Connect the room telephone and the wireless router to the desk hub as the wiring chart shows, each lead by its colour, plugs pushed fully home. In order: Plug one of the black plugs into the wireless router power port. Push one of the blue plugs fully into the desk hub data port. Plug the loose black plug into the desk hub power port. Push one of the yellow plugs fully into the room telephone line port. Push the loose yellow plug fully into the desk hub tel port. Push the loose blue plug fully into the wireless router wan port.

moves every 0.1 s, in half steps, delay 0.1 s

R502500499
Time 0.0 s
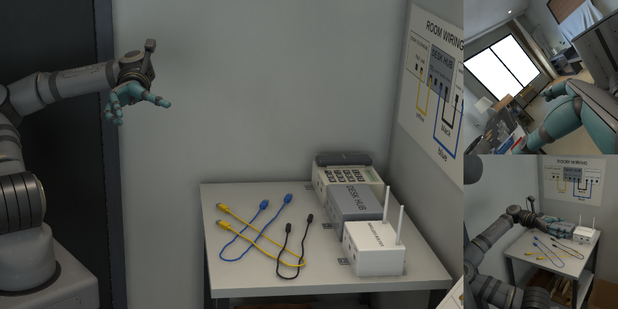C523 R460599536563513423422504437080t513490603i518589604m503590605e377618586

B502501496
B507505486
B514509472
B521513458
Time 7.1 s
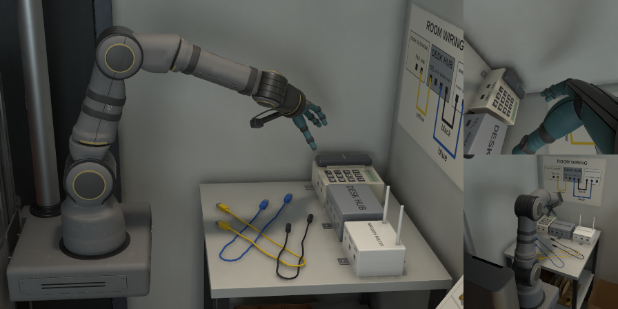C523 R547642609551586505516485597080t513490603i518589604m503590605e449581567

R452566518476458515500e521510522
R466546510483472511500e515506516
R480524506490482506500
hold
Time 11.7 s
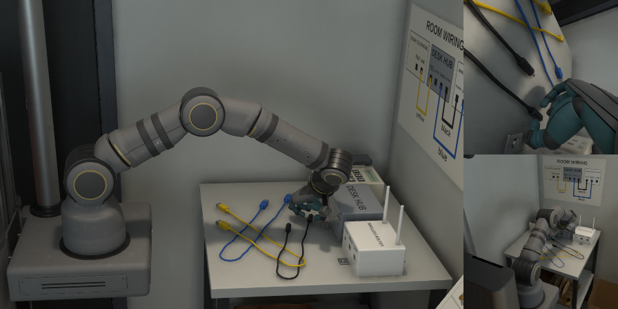C523 R549690603532589532418510556014t514520591i514558591m505536563e485612571

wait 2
R502500499i500501501
R500498500t500503500i500499501
Rt500505500i500496501
R499500498
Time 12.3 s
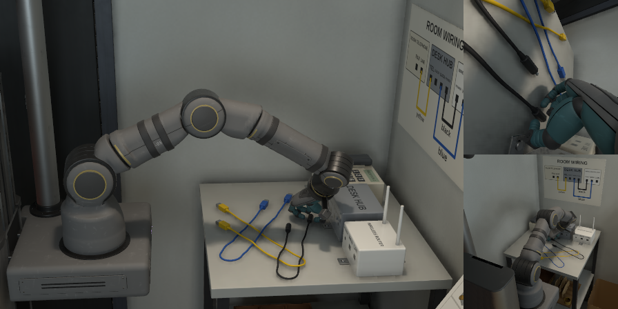C523 R549691604533589532418510556011t514523591i514556591m505536563e486613572

Rt500503500i500495501
Rt500502500i500495500
Ri500495500
R502502499t500502500i500495500
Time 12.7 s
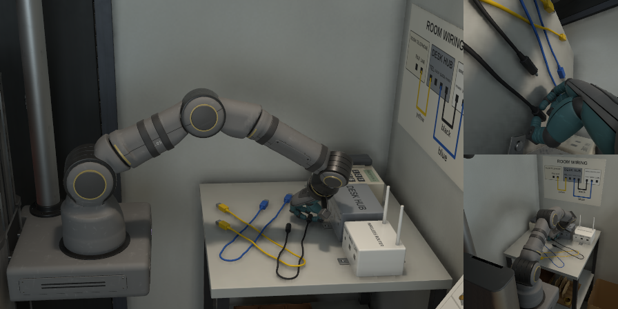C523 R549691604533589532418510556005t514526591i515552592m505536562e486613572

Rt500498500i500497500
Rt500500499i500498499m500500499
Rt501504498i501496498m500500498
Rt501507497i501495497m500500497
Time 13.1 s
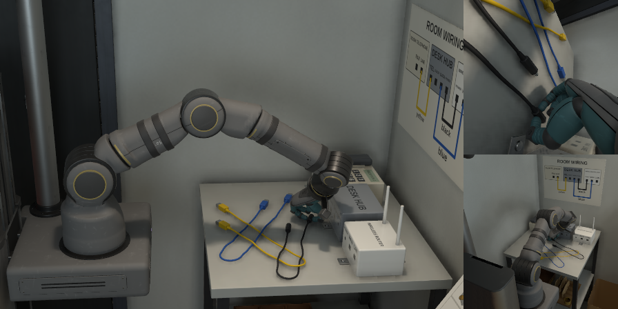C523 R549691604533589532418510556004t514526590i515549591m505536561e486613572

Rm500500497
Rt500506498i501494497m500500497
Rm500500497
Ri501493497
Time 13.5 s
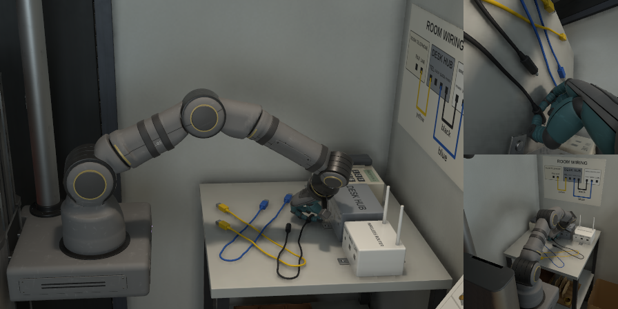C523 R549691604533589532418510556002t515528590i515549591m505536557e486613572

Rm500500497
R499500498500502500500
R499502498501508502500t500504499i501495498m500500498
R496502498502514506500m500501498
R493504497504520510500t501503499i501496498
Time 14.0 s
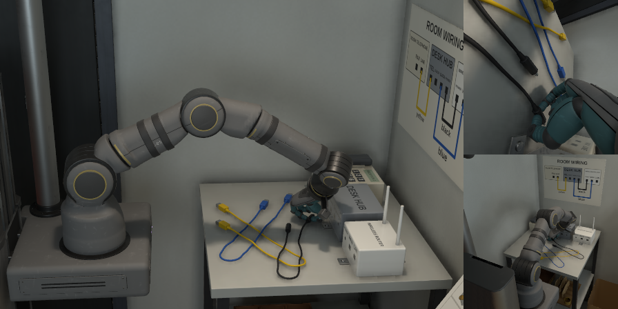C523 R549691604533589532419510557002t515527590i515549591m505536555e486612572

R492504498505522511500
R492504498505522511500t500503499
R492504498505520511500i500497499
R494504499504514507500m500500501
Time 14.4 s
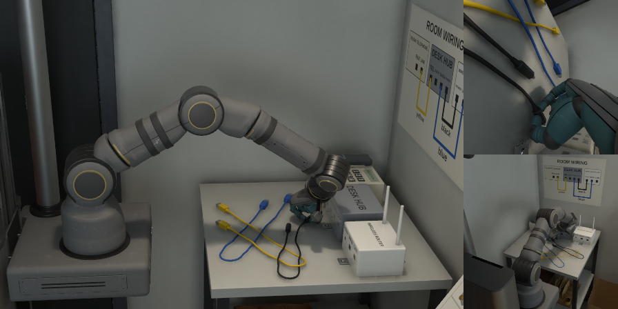C523 R548691603532590530426504567003t514527590i516548591m505537553e485611571

Rt501503499
R499504498501502502500
hold
Ri500498499m500500501
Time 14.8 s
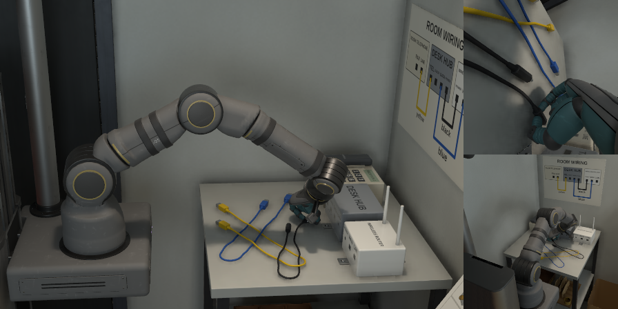C523 R547691603531591529430500571004t513526590i515548591m505537554e485610570

hold
hold
R498484494500502500500t502505499i501496499
R498464485500506500500t502507498i501494498m500500499
R498446463500524500500i501494497
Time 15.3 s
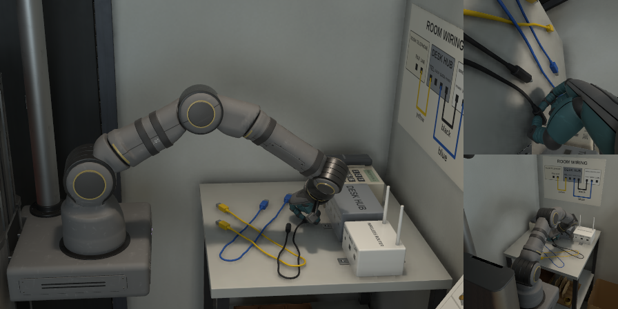C523 R547690603530591529430500572003t514527590i515548592m505537555e485610570

R499444439500544500500t501505498i501495497m500501498
R500452417500558500500t501503499i501496498m500500499
R499462406501562502500
R499474401499564503500t501504499i501495498
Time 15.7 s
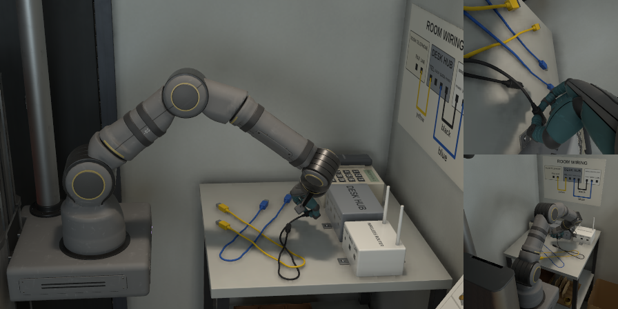C523 R547680590538591518456500590003t515527590i516548592m505537553e476598566

R502486402499562503500t501505498i501494497
R509498416498554501500t500506498
R516508435500542500500t500507497i501493496
R519512462500526500500
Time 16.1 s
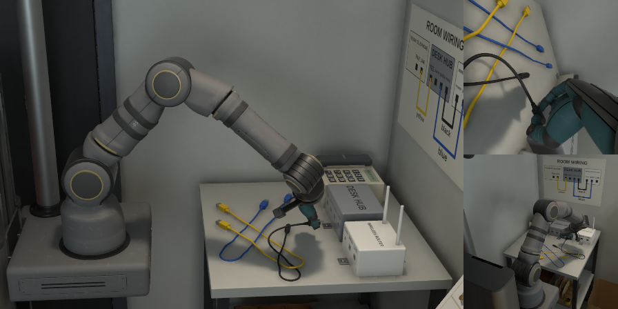C523 R548679575541591506486500599003t515527590i516548592m505537553e471594563

R519512481t500505498i501495497m500501499
Rt500503499i501497498m500501500
Rm500500501
Rm500499502
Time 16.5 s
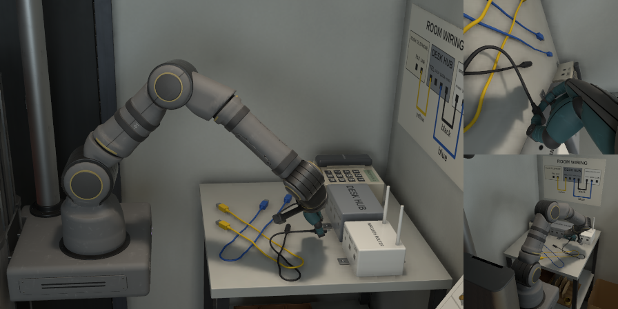C523 R551681571541591503494500600003t515527590i516548592m505538553e472595562

Ri500496498
hold
hold
hold
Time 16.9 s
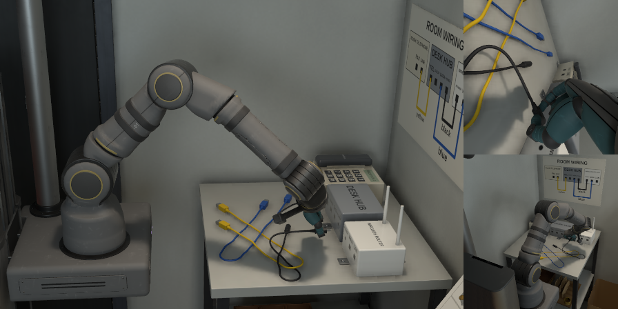C523 R551681572541591503494500600003t515527590i515548592m505537555e472595562

R512504492
R524510485
R531516478499498498500
R529516479
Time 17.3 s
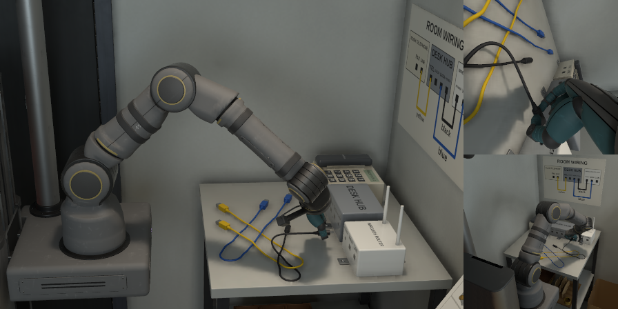C523 R554682570541591503493500600003t515527590i515548592m505537555e475597561

R524510485501498497500
R519504493
R515500498
R513500501
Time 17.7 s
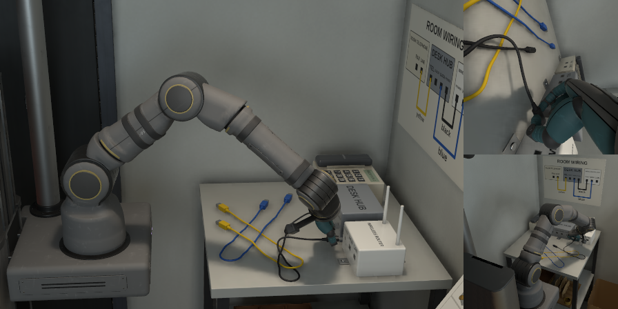C523 R558683568542591503493500600003t515527590i515548592m505537555e478600560

R513500501
R513500501
hold
R507498500
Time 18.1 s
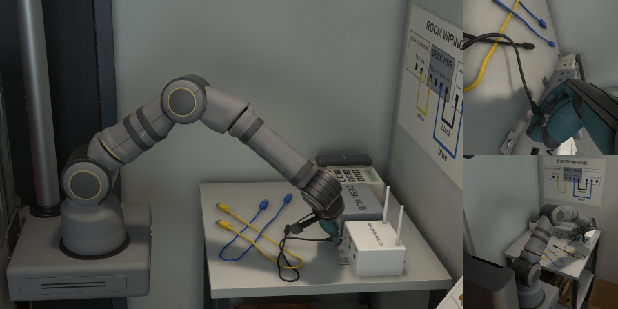C523 R559684568542591503492500600003t516527590i515548592m505537555e479602560

Rt499504498i501495497
Rt499505498i501494497m500501499
Rt499506498
Ri501493497
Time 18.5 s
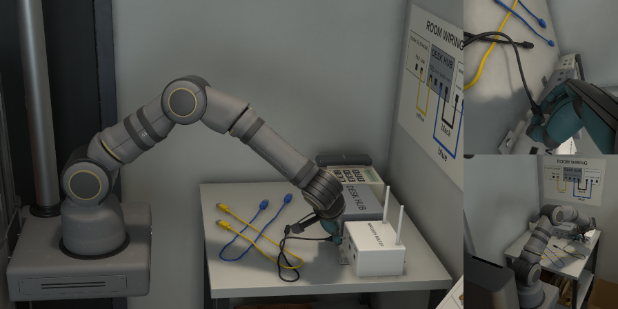C523 R559683568542591503492500600003t516527590i515548591m505538554e479602560

R502500499t499507497i501493496m500500499
R496500498
R491500496
R486498497t499506498
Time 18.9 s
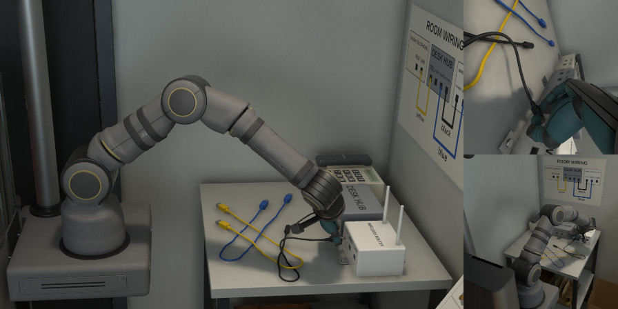C523 R559684568542591503493500600003t515527590i515548592m505538553e479602560

R486498497t500503499i501495498
R490500499i501496498m500500501
R494500499t500503499
Rm500499502
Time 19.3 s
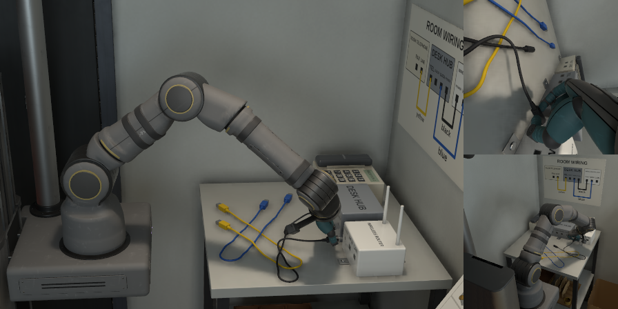C523 R557684568542591503493500600003t515527591i516548592m505538554e478600560

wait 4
R498498501
hold
hold
hold
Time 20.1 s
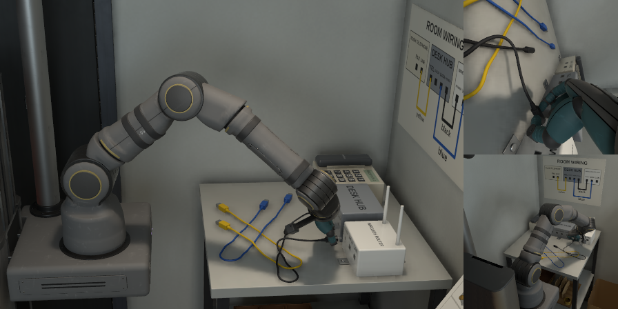C523 R557683568542591503493500600003t515527591i516548592m505537555e478600560

R504500500499502506500
R506502498498502508500
R512502500498502508500
R513500499
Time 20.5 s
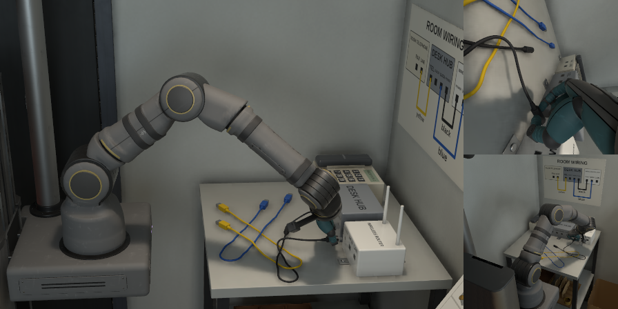C523 R558684568539592502493501600003t515527591i516548592m505537555e479601561

R514500500
R513498501
R510500501
hold
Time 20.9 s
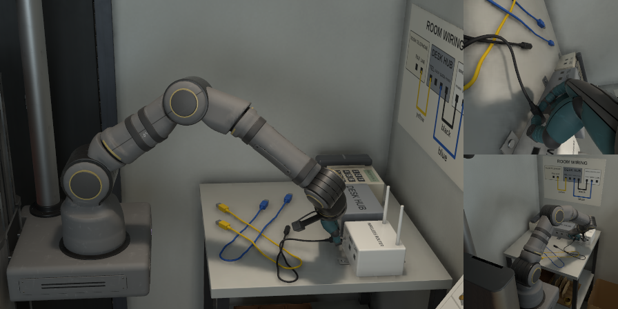C523 R559684568538592502494501600003t515527591i516548592m505537555e480603561

Rt500504498i501495497
Rt500505498m500501499
Ri501494497
Rt499508497i501492496
R504500500t500514493i502487492
R506500498501500497500t501519489i503483487
